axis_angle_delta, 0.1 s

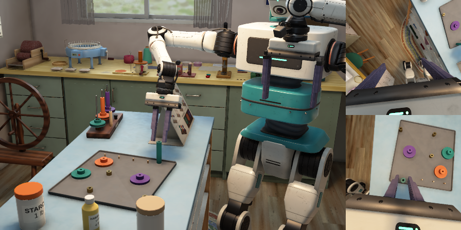R 397 -313 858, 36 12 -93, 32 -95 0, 32. L 410 162 1100, 0 0 -100, 0 -100 0, 128. Base. Camera 1489 536 1419, -77 -55 -32, -59 81 1

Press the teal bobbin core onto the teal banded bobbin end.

right position: 0.0 0.0 -2.7; rotation: 0.40 -0.76 0.50 0.1
left position: 0.0 0.0 0.0
base: 0.0 0.0 0.0
